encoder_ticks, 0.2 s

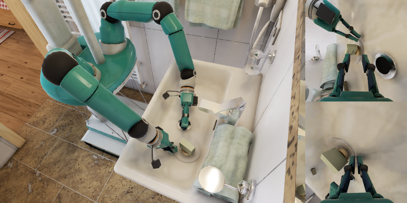R joints 20 44 99 13 13 29, 585 -297 29, 41 22 -89, -81 -36 -46, 6. L joints -13 77 76 96 42 -55, 598 -187 56, 24 -91 -33, -19 29 -94, 34. Torso joints 493. Camera 736 -598 797, -34 51 -79, 90 41 -12
2277,2545,3175,2199,2196,2377,6,1899,2919,2917,3140,2530,1426,34,493

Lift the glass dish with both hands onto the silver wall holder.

2276,2548,3172,2194,2198,2378,0,1895,2947,2883,3139,2527,1433,22,492
